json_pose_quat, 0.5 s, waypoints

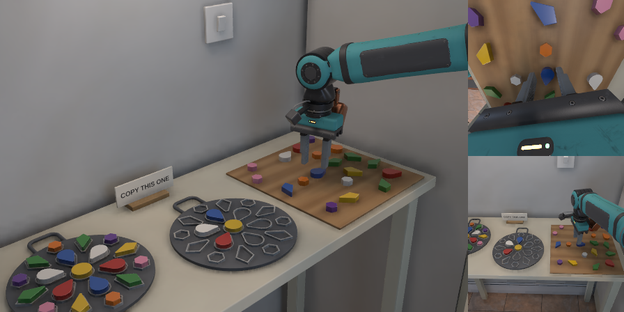R 674 158 52, 0 1 -100, 97 24 0, 40. Camera -45 1062 597, 67 -61 -42, -68 -74 -2
{"arm": {"position": [0.674, 0.158, 0.052], "rotation": [0.003, -0.615, -0.789, -0.002], "gripper": 0.040}}

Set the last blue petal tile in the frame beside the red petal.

{"arm": {"position": [0.677, 0.143, 0.045], "rotation": [-0.002, -0.618, -0.786, 0.002]}}
